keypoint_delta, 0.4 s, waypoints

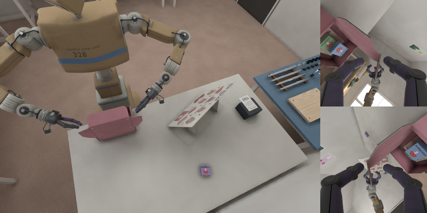R -419 787 315, 92 36 -17, -19 77 61, 36, tips 0 -26 146, 0 26 147. L -108 787 412, -65 37 -66, 19 -76 -62, 36, tips 0 27 146, 0 -26 147. Base. Camera 1023, 2 88 48, 100 -2 0

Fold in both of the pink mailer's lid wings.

R499486463464584501465541524t500501500i500500500 L524486468528586523515542542i500500500 B500500500
